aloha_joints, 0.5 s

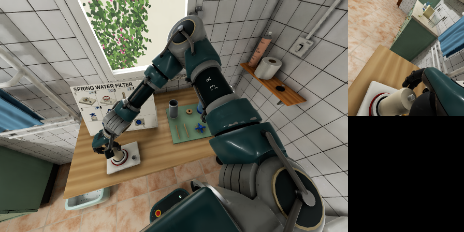R joints 106 17 -129 113 53 -24 58, 436 108 137, 0 0 -100, 43 90 0, 56, tips 15 11 125, 24 82 125, 6 82 125, -10 41 66, -21 39 60. Torso joints 805. Base. Head -31 53. Camera 118 -41 658, 51 -31 -80, -51 -86 0
[1.846, 0.292, -2.244, 1.966, 0.922, -0.422, 1.006, 0.59, 0.015, 0.011, 0.125, 0.024, 0.082, 0.125, 0.006, 0.082, 0.125, -0.010, 0.041, 0.066, -0.021, 0.039, 0.060, 0.805, 0.000, 0.000, 0.000, -0.540, 0.925]

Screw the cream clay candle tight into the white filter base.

[2.032, 0.111, -2.496, 1.886, 1.163, -0.016, 0.772, 0.59, 0.015, 0.010, 0.124, 0.024, 0.082, 0.125, 0.006, 0.083, 0.125, -0.010, 0.041, 0.066, -0.021, 0.039, 0.059, 0.805, 0.000, 0.000, 0.000, -0.540, 0.925]
